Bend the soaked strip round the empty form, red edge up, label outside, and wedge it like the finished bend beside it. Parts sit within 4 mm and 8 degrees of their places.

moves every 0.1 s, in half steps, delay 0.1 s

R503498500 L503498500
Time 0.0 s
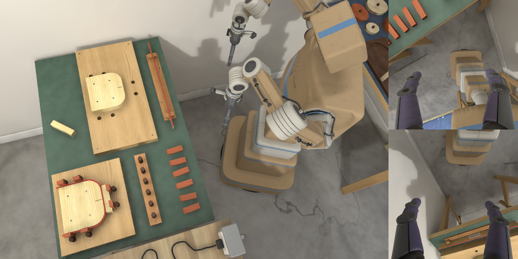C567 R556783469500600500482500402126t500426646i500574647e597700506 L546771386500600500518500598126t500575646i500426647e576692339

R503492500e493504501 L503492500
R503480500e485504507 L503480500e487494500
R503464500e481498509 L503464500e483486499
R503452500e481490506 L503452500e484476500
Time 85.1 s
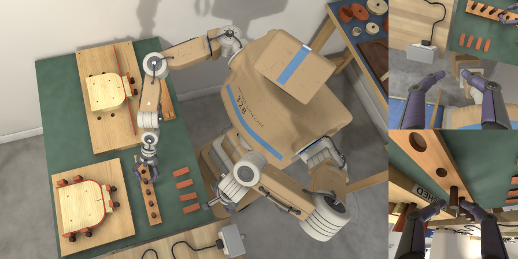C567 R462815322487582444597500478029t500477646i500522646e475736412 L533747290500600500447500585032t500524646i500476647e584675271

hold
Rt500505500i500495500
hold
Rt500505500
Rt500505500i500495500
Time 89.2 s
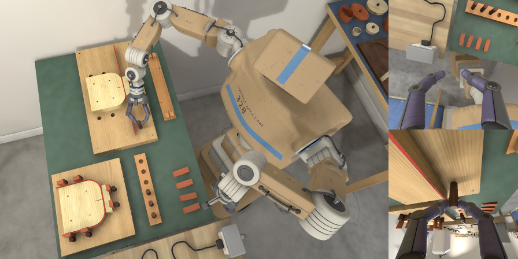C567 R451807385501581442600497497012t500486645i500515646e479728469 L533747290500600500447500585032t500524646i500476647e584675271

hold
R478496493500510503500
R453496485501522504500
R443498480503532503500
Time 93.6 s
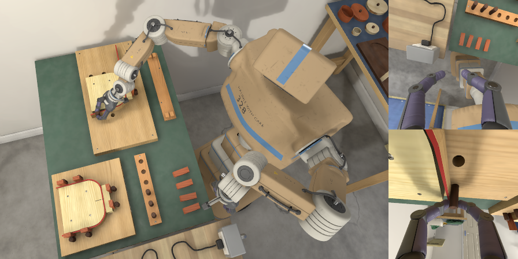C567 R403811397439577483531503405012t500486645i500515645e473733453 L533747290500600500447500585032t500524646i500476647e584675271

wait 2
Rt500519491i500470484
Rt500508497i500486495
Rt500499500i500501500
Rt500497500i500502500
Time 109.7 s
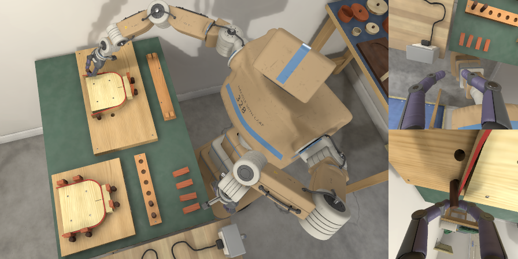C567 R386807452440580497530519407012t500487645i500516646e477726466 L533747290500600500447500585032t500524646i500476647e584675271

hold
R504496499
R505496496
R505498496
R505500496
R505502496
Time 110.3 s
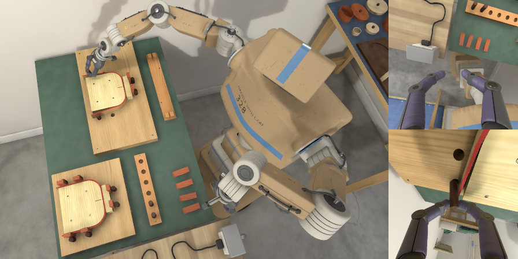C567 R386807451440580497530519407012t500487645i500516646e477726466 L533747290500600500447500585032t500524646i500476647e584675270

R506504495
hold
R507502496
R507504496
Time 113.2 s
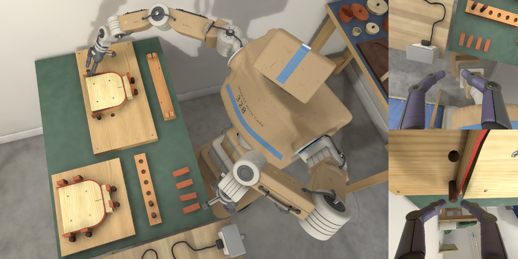C567 R386807454446580475530491405028t500477646i500522647e478730467 L533747290500600500447500585032t500524646i500476647e584675271

R504486499
R504492499
hold
hold
hold
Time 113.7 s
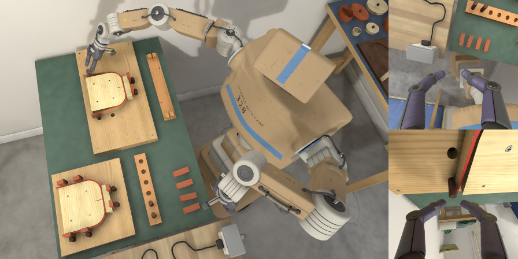C567 R386805454447580473530488405028t500478646i500522647e478729466 L533747290500600500447500585032t500524646i500476647e584675271

hold
R507496499
hold
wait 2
Rt500509500i500490500
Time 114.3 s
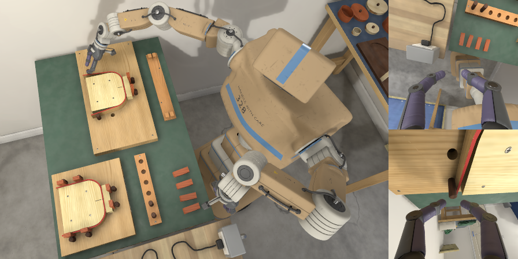C567 R386805454447580473530488405028t500478646i500522647e478729467 L533747290500600500447500585032t500524646i500476647e584675270

Rt500504499i500492498
Rt500502500i500497499
Rt500504500i500495500
Rt500503501i500497501
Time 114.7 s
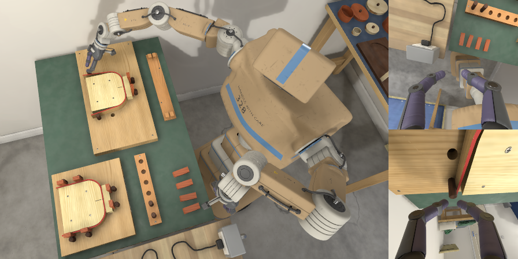C567 R386805454447580473530488405017t500482646i500516646e478729467 L533747290500600500447500585032t500524646i500476647e584675270

Rt500504500
Rt500507497i500490496
Rt500502500i500499500
R504498499t500505498i500492497
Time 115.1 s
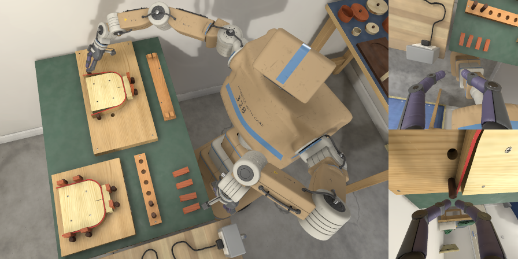C567 R386805454447580473530488405002t500490644i500508645e478729467 L533747290500600500447500585032t500524646i500476647e584675271

R502502496498500501500t500509496i500485493
R500508494t500498501i500503501
R503512495
R506512498
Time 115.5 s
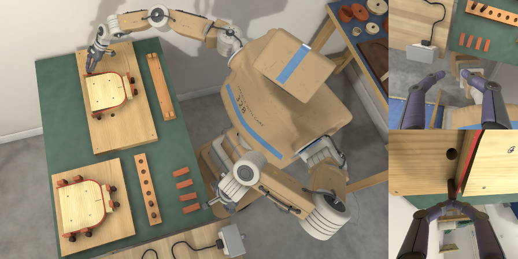C567 R385807454447580472530487405000t500490645i500506645e477730466 L533747290500600500447500585032t500524646i500476647e584675270

R509512498
R507512496
R506514498
R504510499t500500501
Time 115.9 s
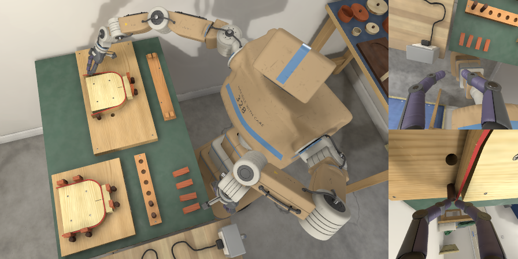C567 R386811453447580473530487405007t500488646i500511646e477733465 L533747290500600500447500585032t500524646i500476647e584675271

R504504499
Ri500501501
hold
Rt500499500
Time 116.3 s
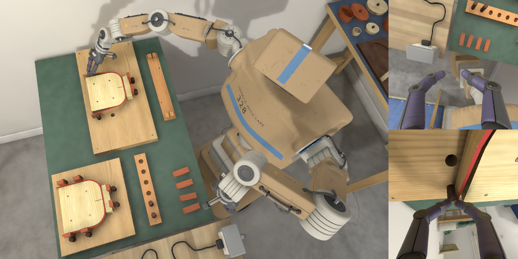C567 R386811453446580472530487405006t500488646i500511646e477734464 L533747290500600500447500585032t500524646i500476647e584675271

hold
R504496499t500489500i500512501
R506476500t500486500i500515501
R504460499t500486500i500516501
R506458500t500496500i500505500
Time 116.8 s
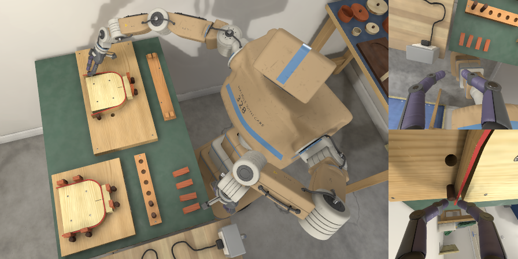C567 R386809453447580472530487405028t500477646i500521647e478731466 L533747290500600500447501585032t500524646i500476647e584675271

R507468499t500502500i500499500
R506482498
hold
hold
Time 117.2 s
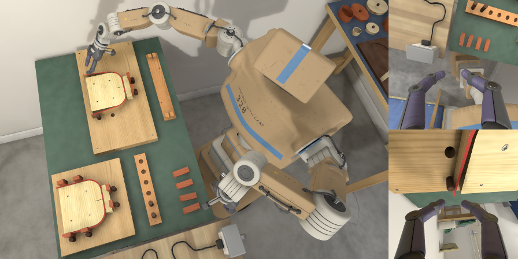C567 R386804453447580473530488405031t500477646i500523647e478728467 L533747290500600500447500585032t500524646i500476647e584675270

Ri500499500
B500500503
B502500514
B504500530
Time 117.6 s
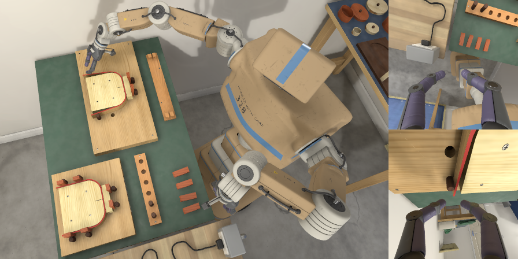C567 R385804452447580472531487406029t500477646i500522647e476728465 L534747290500600500447500585032t500525646i500476647e586675270

B505500546
B506501558
B506501564
B506501563
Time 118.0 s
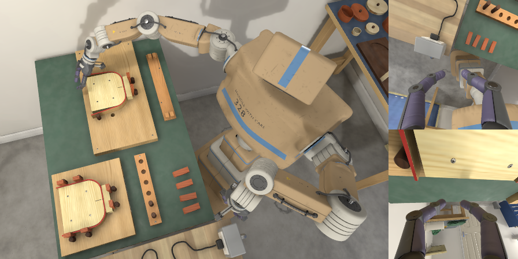C567 R375804421452580465544487411029t500477646i500522647e462728445 L545747281500600500435500576032t500524646i500476647e601675270

B506501556
B505501543
B503500526
hold
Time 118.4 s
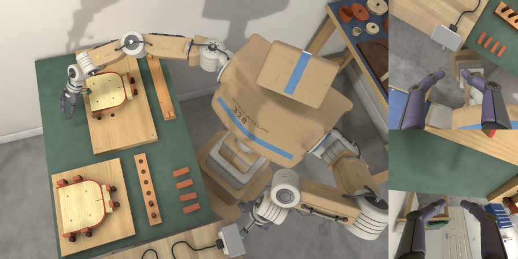C567 R369804389457580458556488418029t500477646i500522647e454728430 L558747275500600500425500566032t500524646i500476647e612675272

hold
hold
hold
hold
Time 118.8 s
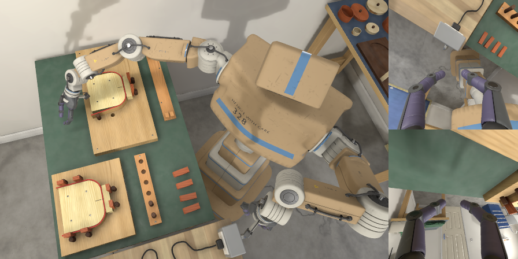C567 R369804386458580457557487419029t500477646i500522647e452728427 L559747275500600499424500565032t500524646i500476647e613675272

R530496477506492500500
R557496453511484501500
R581494435517476501500
R597492419521470500500
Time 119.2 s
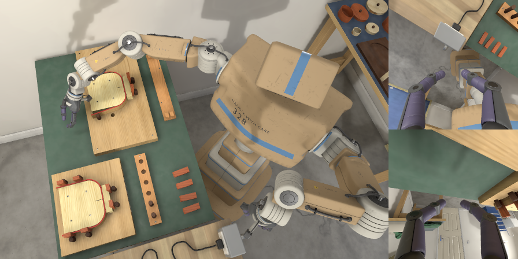C567 R377804379461582459564492423028t500477646i500522647e453725431 L559747275500600500424500565032t500524646i500476647e613675272

R601490413520468499500
R605490407520466499500 L503498500
R603490411517466498500e492476448 Le494500502
R603488411516468497500
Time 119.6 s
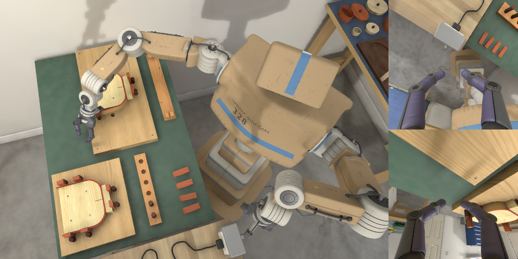C567 R395803362469587463578502438028t500477646i500522647e452722428 L559747275500600500424500565032t500524646i500476647e613675272

R605486410516468497500
R605488410516468497500
R603488408514466498500
R603490411513466497500
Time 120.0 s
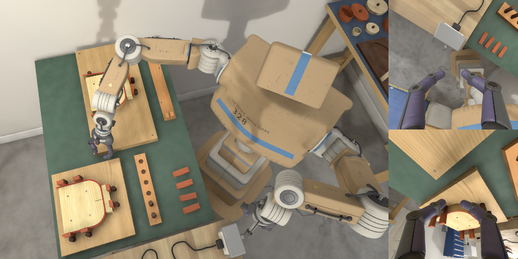C567 R418801343478592467591507459028t500477646i500522647e452717414 L559747275500600500424500565032t500524646i500476647e613675272

R605490410512466495500e521484395
R601492413512466495500
R603494411512464495500
R601498413510464494500
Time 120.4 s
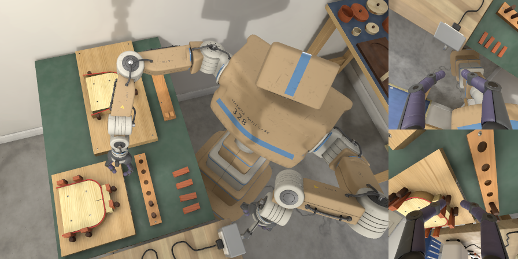C567 R440800323488595472599508485028t500477646i500522647e455714394 L559747275500600500424501565032t500524646i500476647e613675273

R601502413509464495500
R594506419507464496500
R574512436506468495500
R555518453503472495500
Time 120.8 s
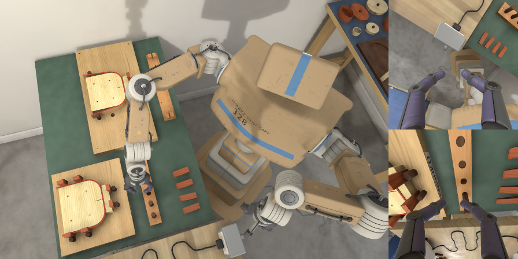C567 R461801304499597477599504512028t500477646i500522647e466714372 L559747275500600500424500565032t500524646i500476647e613675272

R533520474502480496500
R516516488500486497500
R506510498
hold
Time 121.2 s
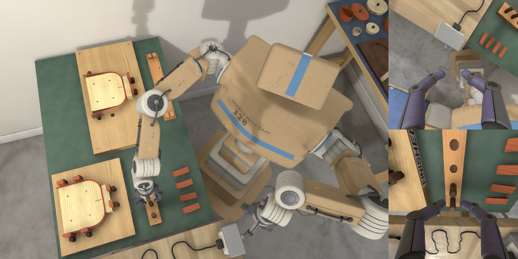C567 R469806297506598480596500528028t500477646i500522647e474718363 L559747275500600500424500565032t500524646i500476647e613675272

hold
hold
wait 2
R500498506
R498498507
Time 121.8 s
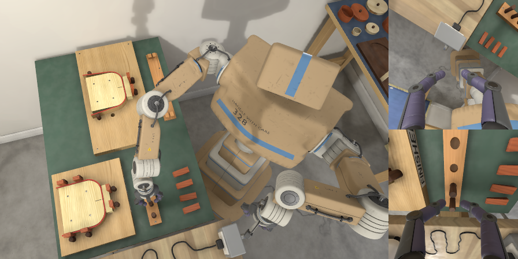C567 R469806297506598480596500529028t500477646i500522647e474719362 L559747275500600500424500565032t500524646i500476647e613675272

R500498506
hold
hold
R502520506
R501540507
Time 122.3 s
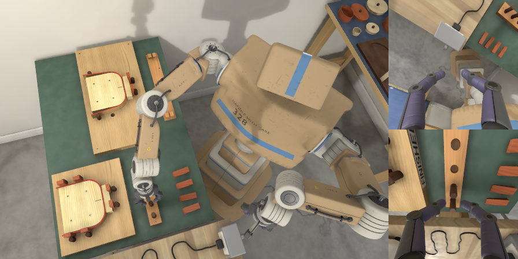C567 R469807297506598480596500529028t500477646i500522647e474719363 L559747275500600500424500565032t500524646i500476647e613675272

R500540506501500502500
R501528504
R503512503
hold
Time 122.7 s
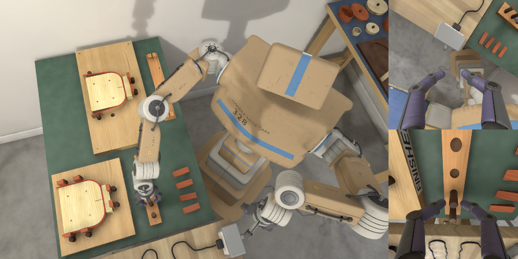C567 R469815298505598481596500529028t500477646i500522647e475724362 L559747275500600500424500565032t500524646i500476647e613675272

hold
R503498503499500498500
R503498500
hold
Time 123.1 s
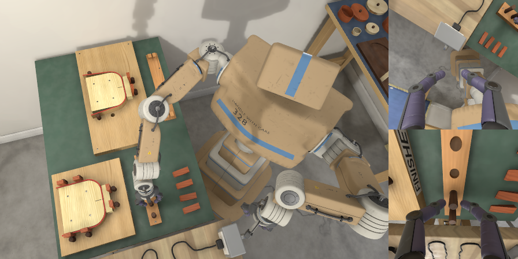C567 R469815297506598480596500529028t500477646i500522647e475725362 L559747275500600500424500565032t500524646i500476647e613675272

hold
hold
Rt500505500i500495500
hold
Rt500505500i500495500
